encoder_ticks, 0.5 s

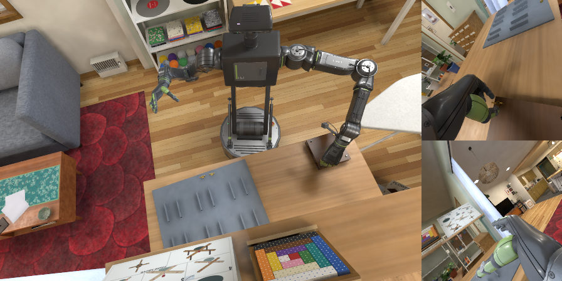R joints -24 26 72 142 86 -49 57, 316 -398 1211, 79 61 -8, 60 -73 32, 96, tips 15 -12 123, 21 106 124, 4 106 125, -13 107 122, -28 104 102. L joints 82 78 -95 97 98 -42 -18, 483 384 931, 0 1 -100, -85 52 0, 9, tips 15 -30 124, 15 -64 125, 7 -43 69, -10 -41 64, -21 -39 57. Torso joints 444. Base. Camera 940 12 2226, -39 -16 -91, -8 99 -14
1775,2348,2868,3668,3029,1493,2696,96,15,-12,123,21,106,124,4,106,125,-13,107,122,-28,104,102,2983,2936,970,3149,3158,1569,1842,9,15,-30,124,15,-64,125,7,-43,69,-10,-41,64,-21,-39,57,444,0,0,2048

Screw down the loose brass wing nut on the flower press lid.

1775,2347,2867,3668,3028,1494,2696,96,15,-12,123,21,106,124,4,106,125,-13,107,122,-28,104,102,2971,2930,974,3302,2660,1450,2658,8,15,-30,124,15,-64,125,6,-43,73,-10,-40,66,-21,-39,60,444,0,0,2048
